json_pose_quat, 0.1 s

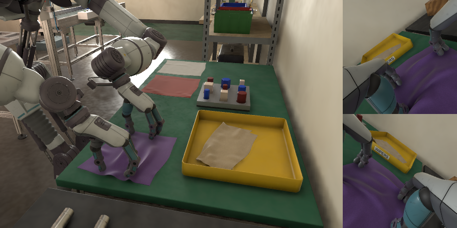R 549 -490 821, 0 0 -100, 100 8 0, 57, tips 21 20 154, 30 97 155, 6 97 155. L 558 -293 821, 1 -1 -100, -99 14 -1, 57, tips 21 -22 154, 30 -99 156, 6 -99 155. Base. Camera 840 -1033 1303, -20 86 -47, 97 23 0
{"right": {"position": [0.549, -0.490, 0.821], "rotation": [0.001, 0.678, 0.735, 0.001], "gripper": 0.057, "thumb": [0.021, 0.020, 0.154], "index": [0.030, 0.097, 0.155], "middle": [0.006, 0.097, 0.155]}, "left": {"position": [0.558, -0.293, 0.821], "rotation": [0.000, -0.658, 0.753, -0.006], "gripper": 0.057, "thumb": [0.021, -0.022, 0.154], "index": [0.030, -0.099, 0.156], "middle": [0.006, -0.099, 0.155]}, "base": [0.000, 0.000, 0.000]}

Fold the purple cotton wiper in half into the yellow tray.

{"right": {"position": [0.549, -0.490, 0.818], "rotation": [0.000, 0.678, 0.735, 0.001], "gripper": 0.094, "thumb": [0.022, -0.002, 0.152], "index": [0.030, 0.116, 0.153], "middle": [0.006, 0.116, 0.154]}, "left": {"position": [0.559, -0.294, 0.817], "rotation": [0.000, -0.658, 0.753, -0.004], "gripper": 0.094, "thumb": [0.022, 0.002, 0.152], "index": [0.030, -0.113, 0.154], "middle": [0.006, -0.116, 0.153]}}
